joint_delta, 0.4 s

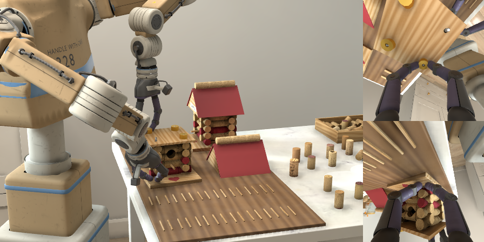R joints 71 19 -114 105 -20 -19 -19, 292 37 36, 6 66 -75, -100 8 0, 4, tips 0 -10 146, 0 10 147. L joints 106 15 -111 134 -67 -1 -88, 248 152 141, 0 0 -100, -42 -91 0, 14, tips 0 16 146, 0 -15 146. Torso joints 495. Base. Camera 706 -1444 658, -21 93 -29, 98 22 -1

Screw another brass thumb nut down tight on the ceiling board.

R497497497493497502500505t500496502i500501501 L506492500503498502432486t500472485i500541471 B500500500
